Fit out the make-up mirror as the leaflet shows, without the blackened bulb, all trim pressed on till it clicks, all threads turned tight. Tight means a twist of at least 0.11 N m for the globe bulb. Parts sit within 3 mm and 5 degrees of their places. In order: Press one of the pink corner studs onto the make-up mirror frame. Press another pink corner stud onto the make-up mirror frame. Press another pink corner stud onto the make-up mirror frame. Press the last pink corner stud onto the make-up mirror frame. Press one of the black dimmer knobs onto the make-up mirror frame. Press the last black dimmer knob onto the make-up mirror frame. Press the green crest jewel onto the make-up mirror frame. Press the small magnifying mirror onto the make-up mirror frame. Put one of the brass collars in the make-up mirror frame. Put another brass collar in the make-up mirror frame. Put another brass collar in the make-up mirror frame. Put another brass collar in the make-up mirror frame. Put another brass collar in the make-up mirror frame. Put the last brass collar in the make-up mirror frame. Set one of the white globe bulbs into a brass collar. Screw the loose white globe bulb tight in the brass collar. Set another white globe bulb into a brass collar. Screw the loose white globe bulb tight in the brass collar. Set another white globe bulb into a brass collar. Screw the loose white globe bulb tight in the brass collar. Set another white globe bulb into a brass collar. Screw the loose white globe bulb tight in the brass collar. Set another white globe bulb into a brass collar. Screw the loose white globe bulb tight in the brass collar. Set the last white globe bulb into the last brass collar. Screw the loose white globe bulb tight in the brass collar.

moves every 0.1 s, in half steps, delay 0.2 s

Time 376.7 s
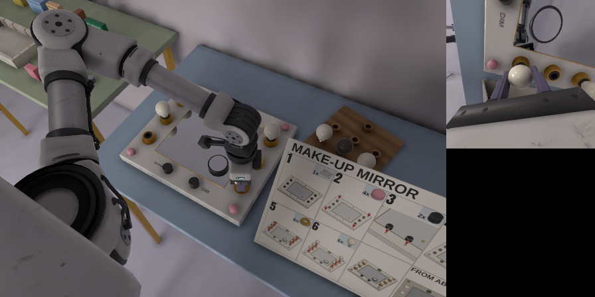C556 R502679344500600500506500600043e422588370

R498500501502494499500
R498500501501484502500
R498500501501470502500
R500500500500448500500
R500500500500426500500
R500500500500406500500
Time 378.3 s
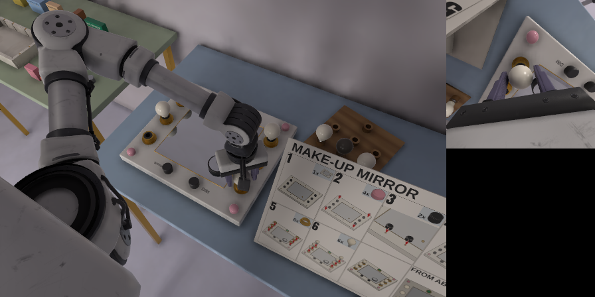C556 R502679344499600500406499465053e422588371

hold
hold
hold
R500500500500502500487
R500500500500504500500
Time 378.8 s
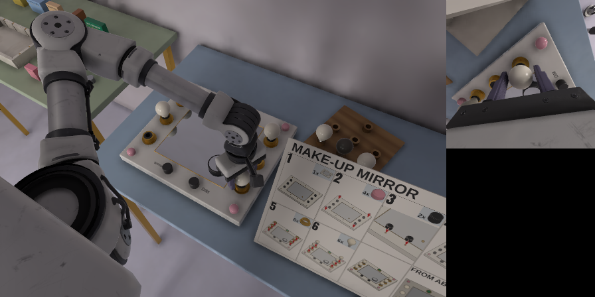C556 R502679344500600499418500443053e421589370

R500500500501514502500
R500500500501530502500
R500500500500552500500
R500500500500572500500
R500500500500592500496
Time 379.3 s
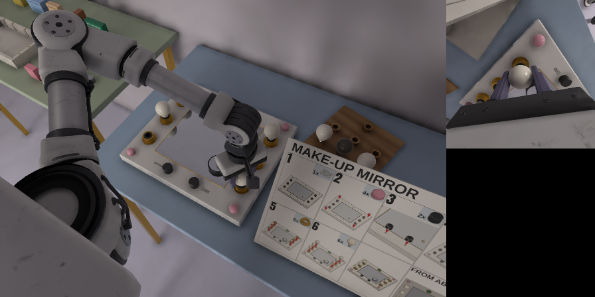C556 R502679344500600500410499457044e422588371

R500500500501606502500
R500500500501614502500
R500500500501614502500
R500500500501614502500
R500500500501614502500
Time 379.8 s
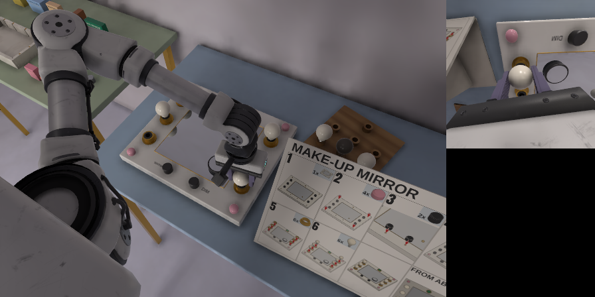C556 R502679344500600500411500545043e422588370

R500500500501614502500
R500500500501610502500
R500500500501588502500
R500500500501560502500
R500500500503530501500
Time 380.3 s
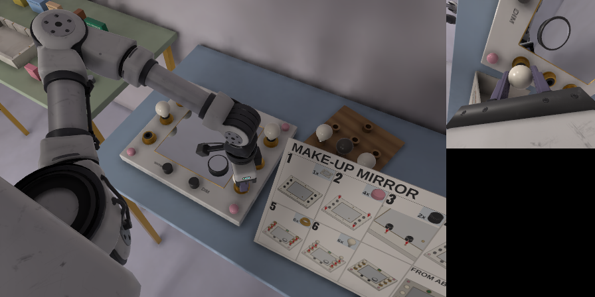C556 R502679344500600500496500600043e422588370

hold
R500500500502502499500
hold
hold
R500500500500498500510
R500500500500496500500
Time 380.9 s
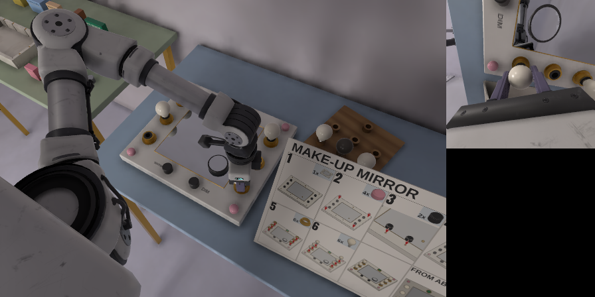C556 R502679344500600500510500599043e422588370

R500500500501484502500
R500500500501470502500
R500500500500448500500
R500500500501428497500e496508500
R500500500500408500500
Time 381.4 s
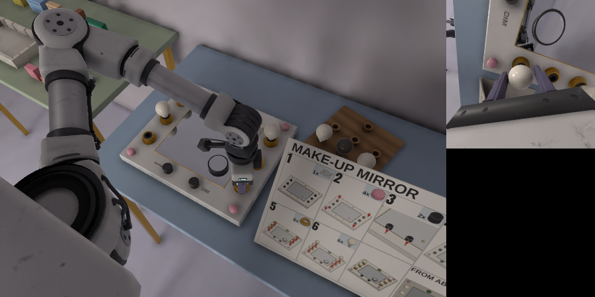C556 R502679344499600500488500599053e423588370

R500500500500394500500
R500500500500388500500
R500500500499386498500
R500500500499386498500
R500500500500386500500
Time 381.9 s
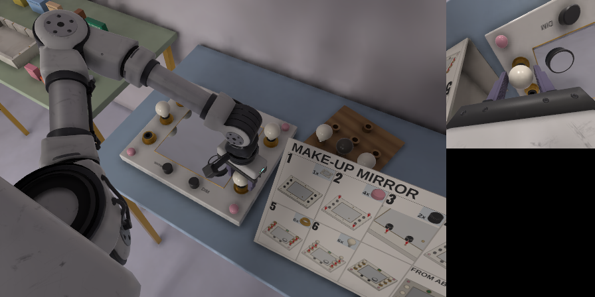C556 R502679344499600500418499557053e422588371

R500500500500386500500
R500500500500390500500
R500500500500418500500
R500500500500450500500
R500500500500478500500
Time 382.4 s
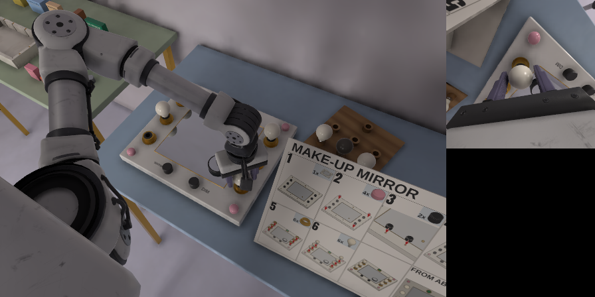C556 R502679344499600499408499461053e422588371

hold
hold
R500500500500502500487
R500500500500504500500
R500500500500514500500
R500500500500530500500
